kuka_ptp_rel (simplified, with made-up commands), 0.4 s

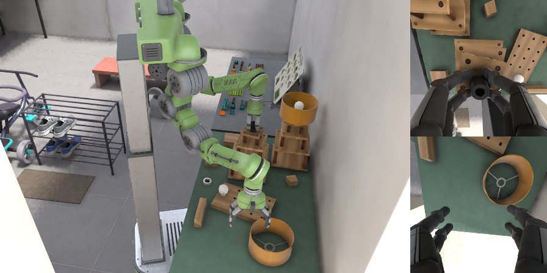R joints 62 -33 81 60 127 138 77, 249 -514 229, 0 0 -100, 98 -21 0, 104, tips 18 -60 147, 18 60 147, -18 60 146, -18 -60 147. L joints -32 -28 89 50 124 143 -136, 409 -7 274, 1 -1 -100, -37 -93 0, 10, tips 23 11 145, 18 -15 144, -18 -11 144, -18 14 145. Torso joints 780. Base. Camera -66 -1324 1228, 15 79 -59, 98 -18 1

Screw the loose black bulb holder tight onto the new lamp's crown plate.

R: PTP_REL {A1 0.16, A2 -0.14, A3 0.02, A4 0.13, A5 0.07, A6 -0.02, A7 -0.13}
R: GRIP(105.2)
L: PTP_REL {A1 -0.28, A2 0.51, A3 -0.55, A4 1.60, A5 -3.38, A6 3.78, A7 11.73}
L: GRIP(36.5)
L: SET_thumb({thumb_x 0.0, thumb_y 38.3, thumb_z 12.7})
L: SET_index({index_x 0.0, index_y -46.4, index_z 19.4})
L: SET_middle({middle_x 0.0, middle_y -47.3, middle_z 19.8})
L: SET_ring({ring_x 0.0, ring_y 47.9, ring_z 19.8})
